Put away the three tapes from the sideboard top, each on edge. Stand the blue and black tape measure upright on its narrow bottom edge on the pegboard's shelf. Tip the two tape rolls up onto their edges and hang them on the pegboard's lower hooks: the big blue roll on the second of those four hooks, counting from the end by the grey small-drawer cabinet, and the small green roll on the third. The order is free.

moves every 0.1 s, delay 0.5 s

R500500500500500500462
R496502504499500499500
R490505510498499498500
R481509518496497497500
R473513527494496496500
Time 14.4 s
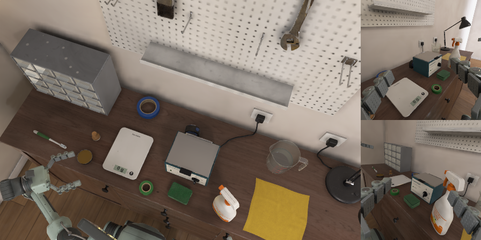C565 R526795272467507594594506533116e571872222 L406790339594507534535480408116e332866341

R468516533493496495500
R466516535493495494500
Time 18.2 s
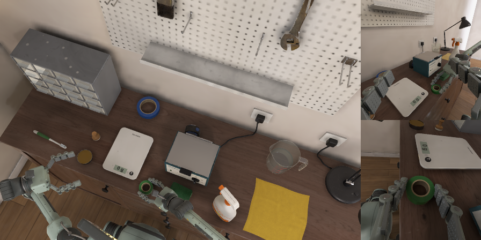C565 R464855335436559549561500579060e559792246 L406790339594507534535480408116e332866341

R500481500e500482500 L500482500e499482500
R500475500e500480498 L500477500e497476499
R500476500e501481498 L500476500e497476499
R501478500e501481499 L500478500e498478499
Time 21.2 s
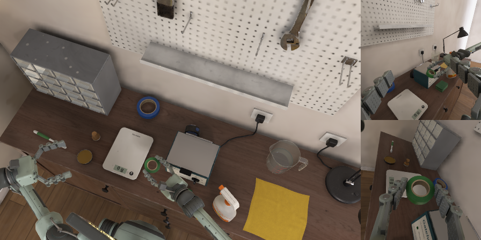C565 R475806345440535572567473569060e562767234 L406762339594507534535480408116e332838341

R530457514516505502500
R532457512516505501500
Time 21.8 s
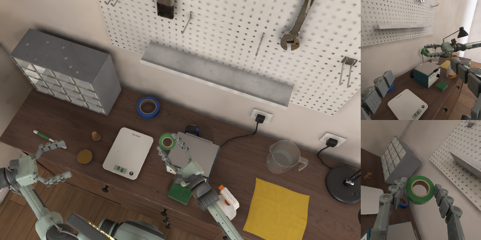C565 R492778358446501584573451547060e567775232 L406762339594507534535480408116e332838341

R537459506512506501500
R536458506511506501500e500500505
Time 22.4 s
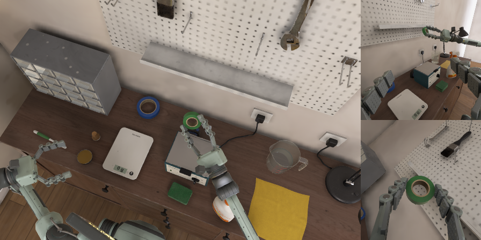C565 R514750364457472586578441520060e572788235 L406762339594507534535480408116e332838341

R535458510509508501500e494488514
R532457512508508501500e493488518
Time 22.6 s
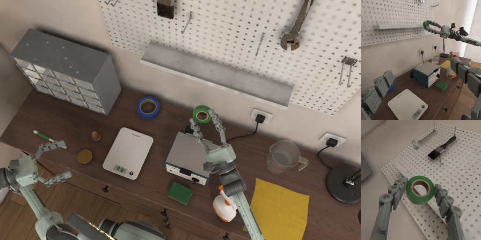C565 R522741365461465585580441512060e572788237 L406762339594507534535480408116e332838341

R529458513508507501500
R525464513508506501500
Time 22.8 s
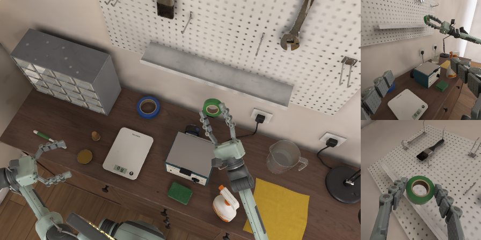C565 R531729367466457583580440501060e571784238 L406762339594507534535480408116e332838341

R520471512506506501500
R514479509504505501500
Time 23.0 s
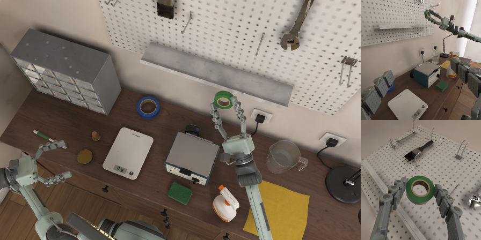C565 R537722368469452582580440495060e570782239 L406762339594507534535480408116e333838341

R508487505503503501500
R504494503
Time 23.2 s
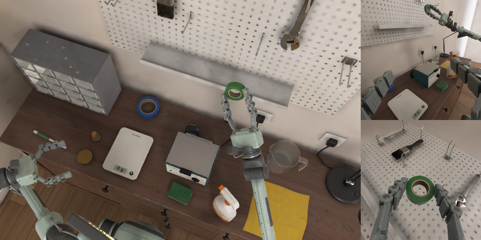C565 R544713370474447581579441487060e568779243 L406762339594507534535480408116e332838341

hold
hold
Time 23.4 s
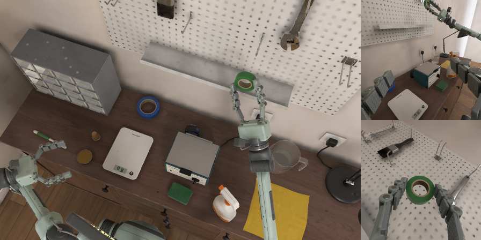C565 R550704373477442578579442480060e566776248 L406762339594507534535480408116e332838341

hold
R499496507
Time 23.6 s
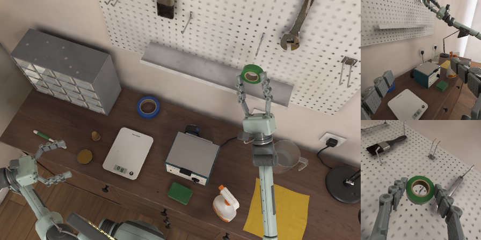C565 R553699375481439577578443475060e565774251 L406762339594507534535480408116e332838341

R499492514
R499492518499500499500
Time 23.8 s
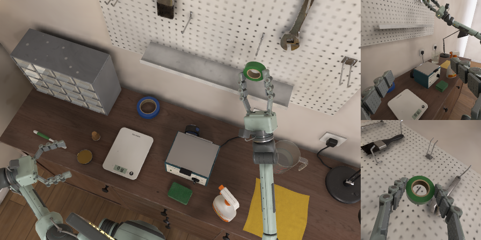C565 R554698376482438577578444473060e564773253 L406762339594507534535480408116e332838341

R502494519
R505497519
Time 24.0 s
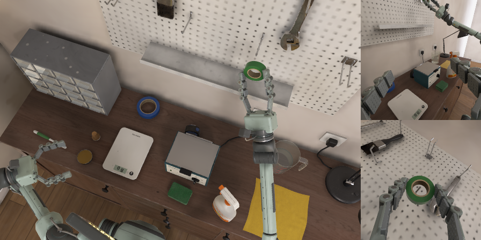C565 R554698376482438577578444473060e564773253 L406762339594507534535480408116e332838341

R506500519
R507503517
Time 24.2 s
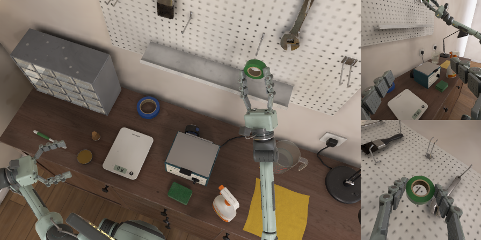C565 R554697378482438576578444473060e564772254 L406762339594507534535480408116e332838341

R506505514
R505509510
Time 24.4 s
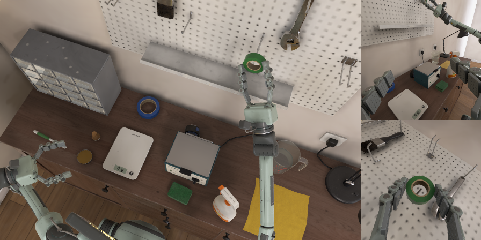C565 R554695382481439577578443474060e561769257 L406762339594507534535480408116e332838341

R503511507
R502511505e505509504
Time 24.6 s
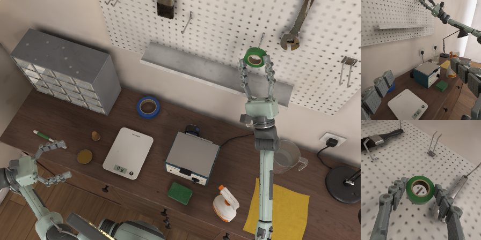C565 R555695388481439577578443474060e557766263 L406762339594507534535480408116e332838341

R501510504500500500518
R501505502
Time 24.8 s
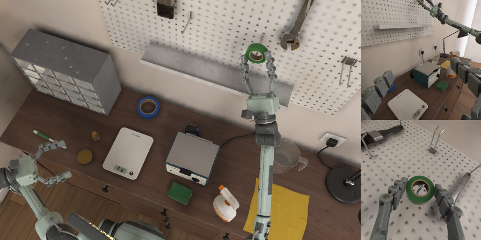C565 R556695390481439577578443474060e556766265 L406762339594507534535480408116e332838341

hold
R500501500
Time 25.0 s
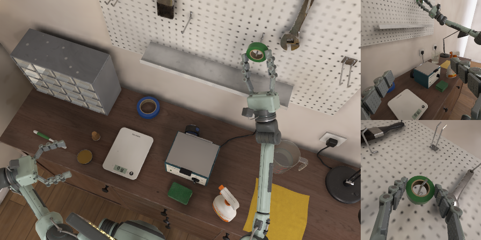C565 R557698392481439577578443474060e556767267 L406762339594507534535480408116e332838341

hold
hold
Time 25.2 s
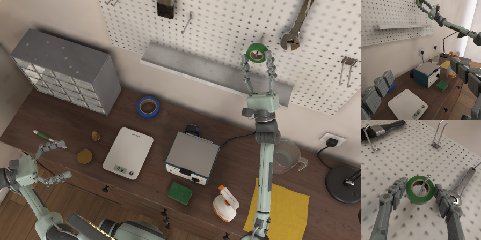C565 R558700393481439577578443474060e557769268 L406762339594507534535480408116e332838341

hold
hold
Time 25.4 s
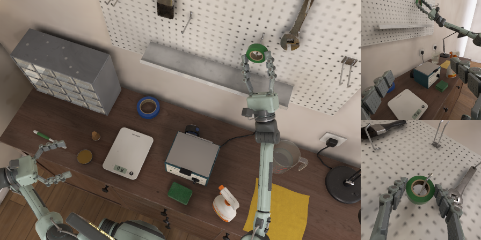C565 R558701393481439577578443474062e557770268 L406762339594507534535480408116e332838341

R498502491 L507502504499498502500
R496504480499500501500 L516504508497495504500
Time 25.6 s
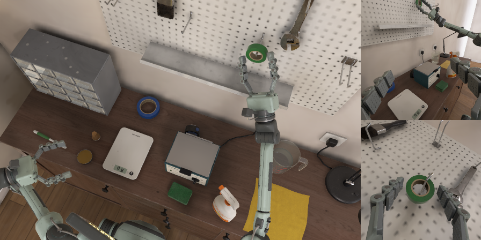C565 R558701393481439577578443474078e557770268 L406762339594507534535480408116e332838341

R496506468498500503500 L527507512495491507500
R495509462497501504500 L533511517494488509500
R497511466495501505500 L531513519495489508500e474460476
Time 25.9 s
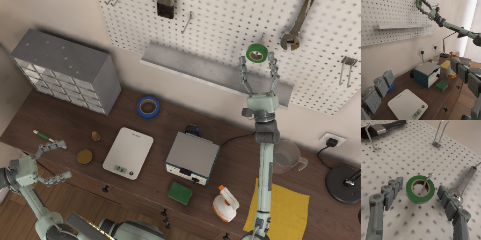C565 R558701393481439577578443474078e557770268 L406762339594507534535480408116e332838341

R500514474493501506500 L525514519496490506500e494472497
R501515478492501507500e500491463 L523514520496491505500e518482524
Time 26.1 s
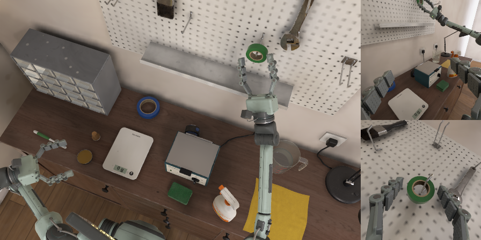C565 R557702391482439577578443474078e558770266 L408763340593510536537480409116e332837340

R504519477490501509500e492480455 L526517522496490506500e531487536
R509522472489501511500e488478450 L530521526496489507500
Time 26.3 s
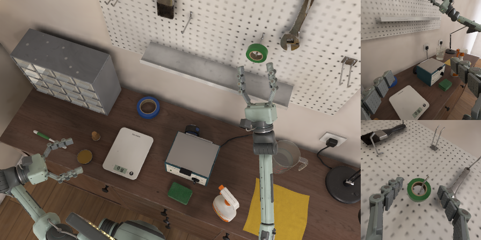C565 R556704381485440579580446474078e565775255 L417765344587520545548478415116e322826333

R514527470487502512500e485481449 L530526530496489507500
R517529470486502513500e481482450 L528529534496489507500
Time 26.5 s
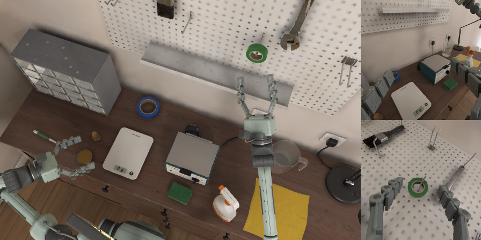C565 R556706376488443581582448476078e567777252 L421767348584524549554478419116e320822331

R517530470486502514500e478484453 L525532537497490507500
R518531470486503514500 L523533538498491507500
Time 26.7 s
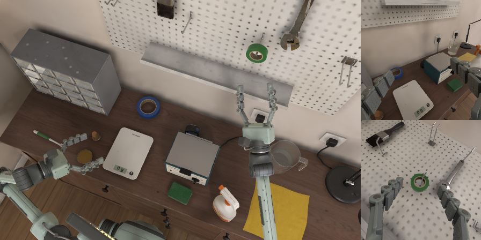C565 R556709371492447585585451478078e567776243 L427771352579529554560478423116e323818335

R519532471486503513500 L520534538498492506500
R519532470486503513500 L517535538498493505500
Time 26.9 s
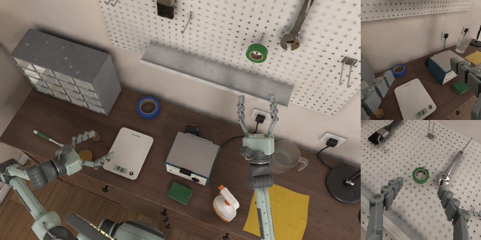C565 R558715364497454589589457481078e564771232 L434776358572536559568480429116e331815343

R519532470486503514500 L515536539498494505500
R518531470486503513500 L513536539499494505500
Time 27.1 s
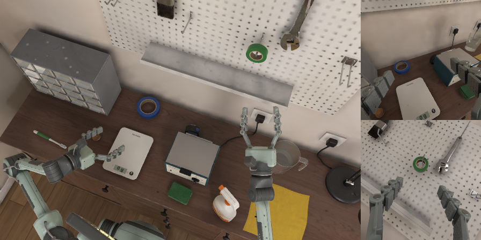C565 R562722357502464593592465484078e560767221 L440783366565541564574482436116e338813349

R517529473487503512500 L511537540500495505500
R515525477489503511500 L510538540500496504500
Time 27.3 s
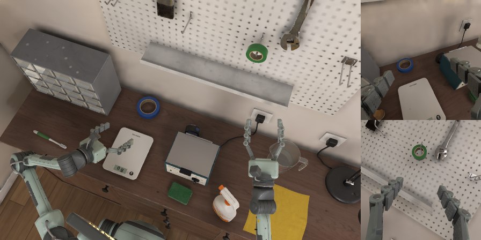C565 R566729350508474596595473485078e555765211 L445790375559546567579485441116e344815353

R511519483491502508500 L509538539500497504500
R508513489493502505500 L508538538500498504500
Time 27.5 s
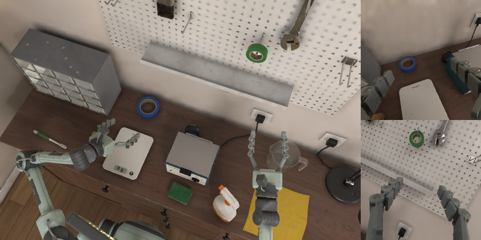C565 R570736343512485598597482486078e550764203 L448798383554549569583487445116e347817355

R505507494496501503500 L507539538500498504500
R502502498 L505540538500499503500
